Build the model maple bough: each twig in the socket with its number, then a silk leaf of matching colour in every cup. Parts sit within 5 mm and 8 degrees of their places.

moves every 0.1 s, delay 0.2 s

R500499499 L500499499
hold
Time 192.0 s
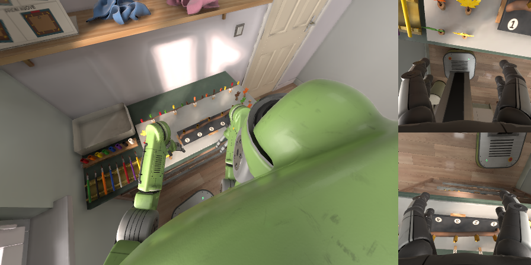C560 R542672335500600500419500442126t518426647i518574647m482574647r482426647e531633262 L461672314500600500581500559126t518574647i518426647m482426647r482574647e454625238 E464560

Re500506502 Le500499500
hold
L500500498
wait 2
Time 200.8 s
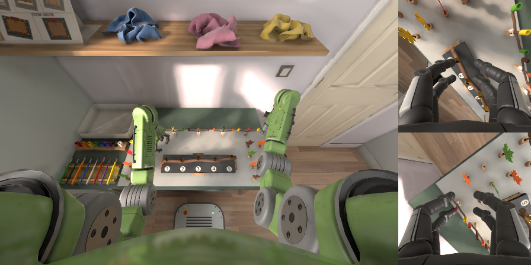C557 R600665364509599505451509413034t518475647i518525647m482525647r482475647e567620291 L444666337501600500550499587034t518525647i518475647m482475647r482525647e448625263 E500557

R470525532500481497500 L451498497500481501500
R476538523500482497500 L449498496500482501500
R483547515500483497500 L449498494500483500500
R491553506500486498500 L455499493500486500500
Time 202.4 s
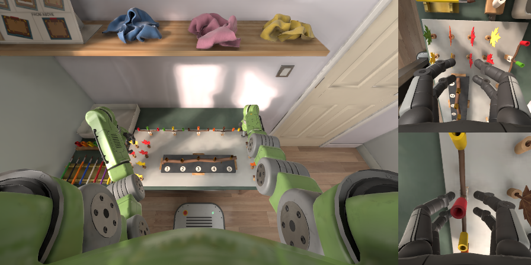C557 R583706384514599508499508400034t518475647i518525647m482525647r482475647e561616308 L402667334500600500500500600034t518525647i518475647m482475647r482525647e437624268 E500557

hold
R501499498
L500499498
hold
Rt500503500i500497500m500497500r500503500
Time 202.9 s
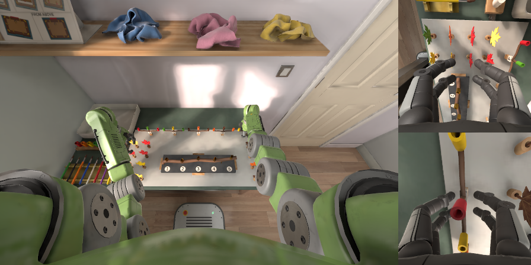C557 R584706383514599508499508400034t518475647i518525647m482525647r482475647e561616307 L402667334500600500500500600034t518525647i518475647m482475647r482525647e437624268 E500557

Rt500505500i500495500m500495500r500505500
Rt500505500i500495500m500495500r500505500
Rt500505500i500495500m500495500r500506500
Rt500505500i500495500m500495500r500506500
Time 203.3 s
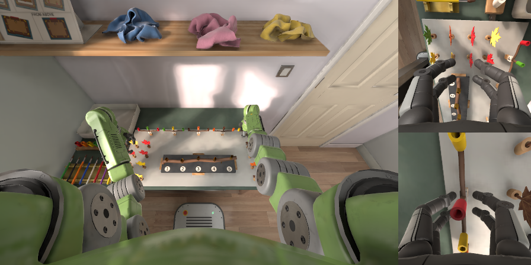C557 R584706383514599508499508400027t518479647i518522647m482522647r482478647e561616308 L402667334500600500500500600034t518525647i518475647m482475647r482525647e437624268 E500557

Rt500505500i500495500m500495500r500506500
Rt500505500i500494500m500494500r500506500
Rt500505500i500494500m500494500r500506500
Rt500505500i500494500m500494500r500506500
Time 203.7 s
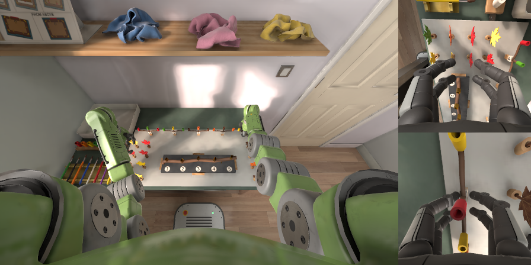C557 R584706383514599508499508400016t518485647i518516647m482516647r482484647e561616308 L402667334500600500500500600034t518525647i518475647m482475647r482525647e437624268 E500557

Rt500501500i500499500m500494500r500506500
Rm500494500r500506500
Rt500499500m500494500r500506500
Rt500506498i500490497m500493497r500507497
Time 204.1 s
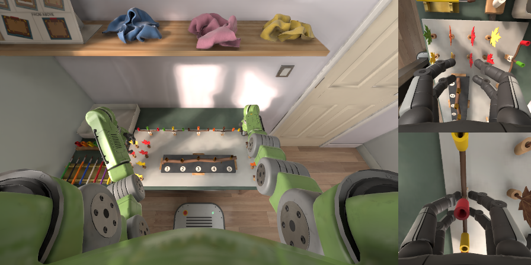C557 R584706383514599508499508400011t518487647i518514648m482510647r482491647e561616308 L402667334500600500500500600034t518525647i518475647m482475647r482525647e437624268 E500557

Rt500518492i500475488m500479487r500521487
Rt500527485i500463477m500467476r500533476
Rt500529482i500460473m500464473r500536472
Rt500528483r500535474
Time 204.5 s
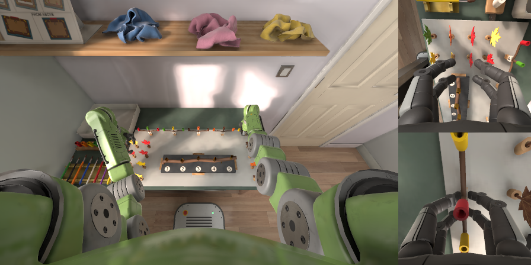C557 R584706383514599508499508400007t518489647i518512647m482506646r482495646e561616307 L402667334500600500500500600034t518525647i518475647m482475647r482525647e437624268 E500557

Rm500465475
R500498499
R500494499t500527484
R500490498
R500487498
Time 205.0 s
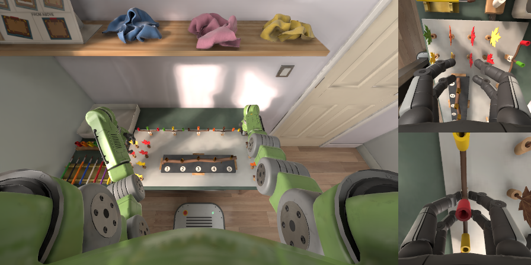C557 R584706383514599508499508400006t518490646i518512647m482505645r482496645e561616308 L402667334500600500500500600034t518525647i518475647m482475647r482525647e437624268 E500557

R500486498
R500484499
R498483497
R487483491500498500500
